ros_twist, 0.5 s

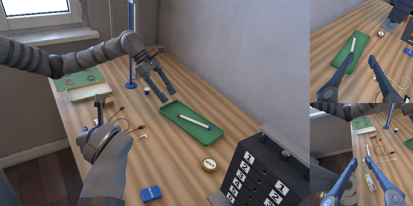R 340 -48 169, 5 83 -56, 100 -6 0, 27. L 667 66 133, 36 -62 -69, -86 -50 0, 50. Camera 253 -548 643, 40 69 -60, 88 -47 5

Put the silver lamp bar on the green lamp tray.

finished: true
